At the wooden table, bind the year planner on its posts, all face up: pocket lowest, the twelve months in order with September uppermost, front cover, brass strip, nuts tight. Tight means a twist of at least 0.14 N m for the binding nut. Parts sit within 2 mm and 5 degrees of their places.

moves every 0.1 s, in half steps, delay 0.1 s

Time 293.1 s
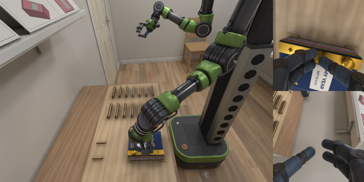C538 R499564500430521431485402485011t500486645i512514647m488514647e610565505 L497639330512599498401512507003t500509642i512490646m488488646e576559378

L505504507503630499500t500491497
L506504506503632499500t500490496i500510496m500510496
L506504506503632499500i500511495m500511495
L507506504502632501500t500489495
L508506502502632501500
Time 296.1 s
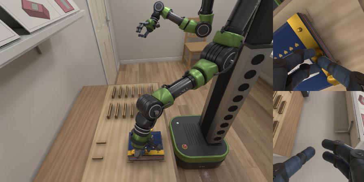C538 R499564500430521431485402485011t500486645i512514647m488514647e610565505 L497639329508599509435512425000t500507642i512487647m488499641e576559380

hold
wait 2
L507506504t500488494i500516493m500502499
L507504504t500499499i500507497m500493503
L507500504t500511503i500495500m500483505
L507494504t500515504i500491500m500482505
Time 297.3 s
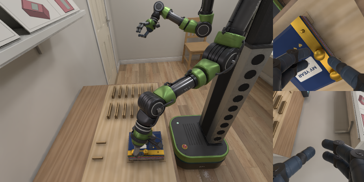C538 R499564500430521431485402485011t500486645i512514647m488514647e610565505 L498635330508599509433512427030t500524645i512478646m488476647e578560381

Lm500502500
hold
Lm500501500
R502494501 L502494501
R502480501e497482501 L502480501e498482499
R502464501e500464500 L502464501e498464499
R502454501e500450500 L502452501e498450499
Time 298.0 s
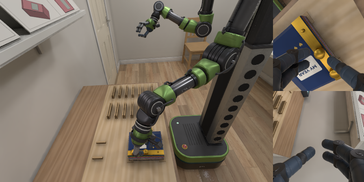C538 R498563500430521431485402485011t500486645i512514647m488514647e609565505 L498634330508599509433512427028t500523645i512478646m488478647e578560381

R504456502e500454500 L503456499e498452499
R504470502e500468500 L504468500e498468499
L502484501
L502494501
hold
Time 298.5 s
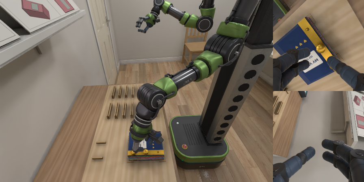C538 R499555500430521431485402485011t500486645i512514647m488514647e610557505 L498627330508599509433512427028t500523645i512478646m488478647e578552381

hold
hold
L503498506500484500500
L504500509500464500500
L507502517500434500500
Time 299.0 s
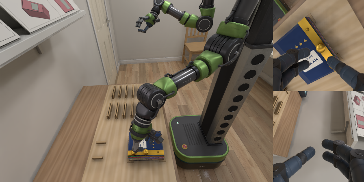C538 R498555500430521431485402485011t500486645i512514647m488514647e610557505 L498627330508599509434512426028t500523645i512478646m488478647e578552381

L507502522500410500500
L508502527497392501500
L507502529497380501500
L507502529497372501500
L507502529498370499500
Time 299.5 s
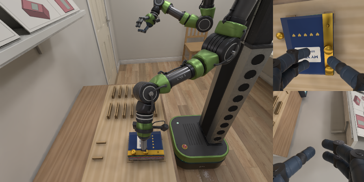C538 R498555500430521431485402485011t500486645i512514647m488514647e610557505 L499628335501599512491512401028t500523645i512478646m488478647e576551383

L509504530498370499500
L509504530499370497500
L510504532499370497500
L508502532499370497500
L510504532502370496500
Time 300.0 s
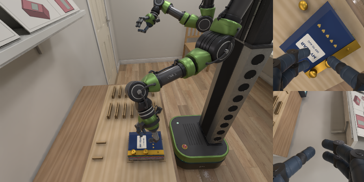C538 R498555500430521431485402485011t500486645i512514647m488514647e610557505 L500629342490599506581511443028t500523645i512478646m488478647e567548381

L508502532502370496500
L510504532504370497500
L507502533503370499500
L509504534503370499500
L510504532503370499500
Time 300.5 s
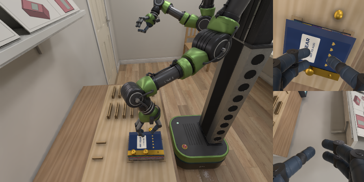C538 R498555500430521431485402485011t500486645i512514647m488514647e610557505 L501630347490599497597510524028t500523645i512478646m488478647e565546379

L510504532503368499500
L508502532504368500500
L507504533504368500500
L507502533504370502500
L507504533504370502500
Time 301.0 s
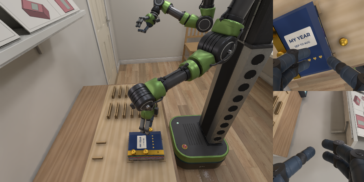C538 R499555500430521431485402485011t500486645i512514647m488514647e610557505 L503631354497600491536510593028t500523645i512478646m488478647e572550381

L510504532504370502500
L508504532501370503500
L508504532501370503500
L507502533501370503500
L508504532501370503500
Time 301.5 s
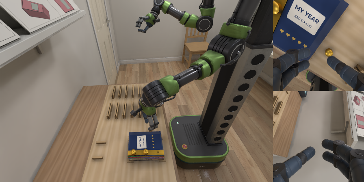C538 R499555500430521431485402485011t500486645i512514647m488514647e610557505 L505632361506600493438509578028t500523645i512478646m488478647e589555390

L506504531500374504500
L506508528500384504500
L504528522500410504500
L503550515500438504500
L502560508499466502500
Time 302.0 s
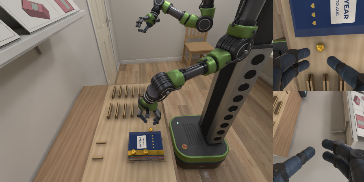C538 R499555500430521431485402485011t500486645i512514647m488514647e609557505 L506634366508600499401508512028t500523645i512478646m488478647e597557395

L502556505499484502500
L502536501
hold
hold
L504500502
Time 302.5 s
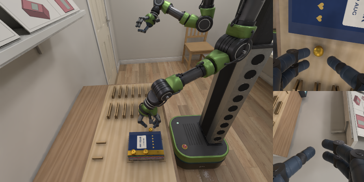C538 R498555500430521431485402485011t500486645i512514647m488514647e609557505 L506644367507600500400507497028t500523645i512478646m488478647e596556394

hold
hold
hold
L501512498
L501524498
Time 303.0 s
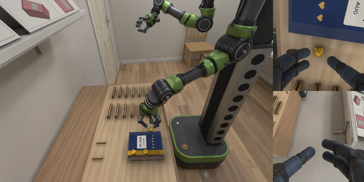C538 R498555500430521431485402485011t500486645i512514647m488514647e609557505 L506645368507600500400507497028t500523645i512478646m488478647e596556394

L501532498
L503532499
L503530499
L503524499
L502516501
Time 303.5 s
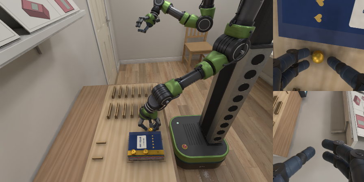C538 R498555500430521431485402485011t500486645i512514647m488514647e609557505 L506652367507600500400507497028t500523645i512478646m488478647e593556393

hold
hold
hold
L504502500t500497501i500504500m500504500
Lt500496501m500505500
L504502500i500504500m500505500
